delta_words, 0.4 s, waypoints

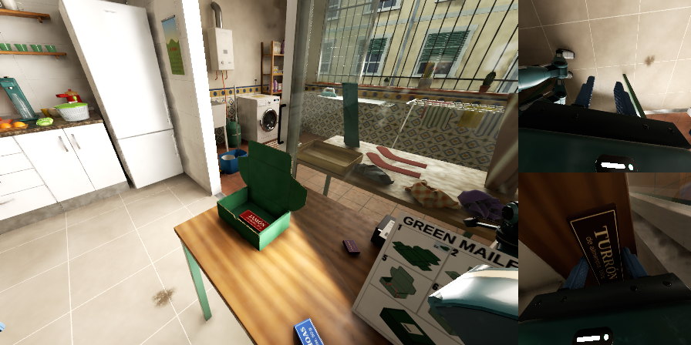R 680 520 314, 13 98 -14, 81 -2 59, 60. L -484 421 135, 1 100 -1, -41 1 91, 36. Base. Camera 583, 0 50 87, 100 0 0

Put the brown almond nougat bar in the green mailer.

R left 110 up 92 away 65 tipnear 4 ccw 2 tipleft 5 close 6 L left 1 B500500500
